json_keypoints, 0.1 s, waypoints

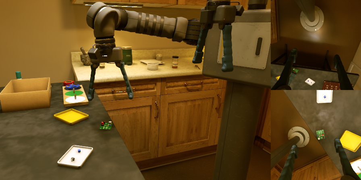R 539 -246 114, -4 6 -100, 67 -74 -7, 124. L 340 0 236, 0 0 -100, 41 91 0, 124. Camera 940 292 345, -66 -69 -30, -72 69 1
{"right": {"points": [544.5, -253.0, 234.0, 491.3, -192.5, 119.5, 587.6, -299.0, 109.0]}, "left": {"points": [340.3, 0.3, 355.8, 370.0, 65.7, 235.7, 310.5, -65.5, 235.9]}}

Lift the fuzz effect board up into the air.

{"right": {"points": [545.9, -260.9, 238.3, 494.9, -208.5, 119.0, 595.9, -311.1, 117.6]}, "left": {"points": [340.2, 0.2, 355.9, 369.9, 65.6, 235.8, 310.4, -65.5, 236.0]}}
